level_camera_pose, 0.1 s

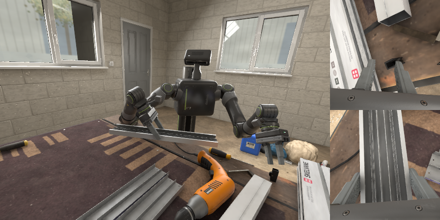R -11 315 651, 56 82 -10, -19 0 -98, 76. L 451 353 510, -3 80 -60, -33 56 76, 32. Camera 1236, 1 29 96, 100 -4 0
R497579413556582490481500402076 L613588378497580440467556576032

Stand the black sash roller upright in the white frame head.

R497578413556582490481500402066 L612589378513582445495556583032
